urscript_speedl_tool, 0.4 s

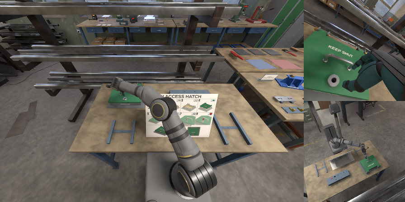R -201 547 562, -18 98 7, 34 0 94, 22, tips 13 15 104, 13 63 105, 6 36 63. Base. Head 0 49. Camera 677, 0 75 66, 100 0 0

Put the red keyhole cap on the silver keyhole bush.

speedl(in_tool([-0.173, 0.077, -0.134, -0.03, 0.07, 0.04]), a=5)
rq_move(186)
set_thumb([0.000, 0.000, 0.000])
set_index([0.000, 0.000, 0.000])
set_middle([0.000, 0.000, 0.000])
set_base([0.000, 0.000, 0.000])
set_head([0.00, 0.00])
